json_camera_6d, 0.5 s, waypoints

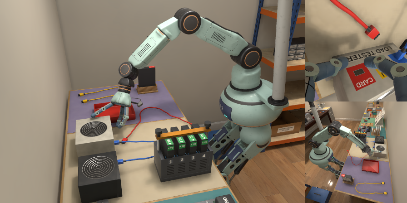R -166 104 1233, -22 97 -7, -15 -10 -98, 89, tips 0 -22 147, 19 11 147, -98 56 127. Base. Camera 757, -2 -87 -49
{"arm": {"position": [-0.166, 0.104, 1.233], "rotation": [0.965, 0.204, -0.166, -0.148, -0.100, -0.984], "gripper": 0.089, "thumb": [0.000, -0.022, 0.147], "index": [0.019, 0.011, 0.147], "middle": [-0.098, 0.056, 0.127]}, "base": [0.000, 0.000, 0.000]}

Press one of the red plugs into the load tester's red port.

{"arm": {"position": [-0.127, 0.105, 1.223], "rotation": [0.901, 0.130, 0.414, 0.406, 0.090, -0.910], "gripper": 0.090, "thumb": [0.000, -0.023, 0.147], "index": [0.020, 0.012, 0.147], "middle": [-0.098, 0.056, 0.127]}, "base": [0.000, 0.000, 0.000]}
